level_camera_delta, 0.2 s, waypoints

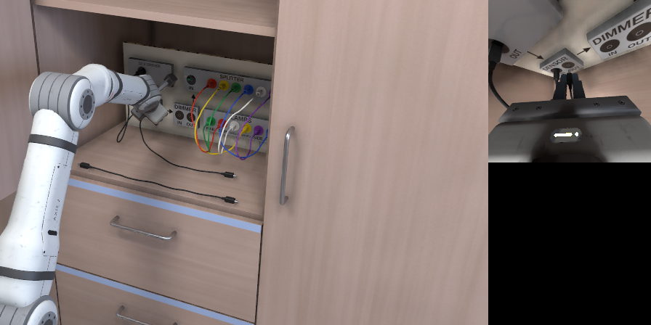R -242 578 1516, -8 55 83, 76 57 -31, 11. Base. Camera 655, 2 43 90, 100 -5 0

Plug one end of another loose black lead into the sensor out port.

R500499500500500500489 B500500500
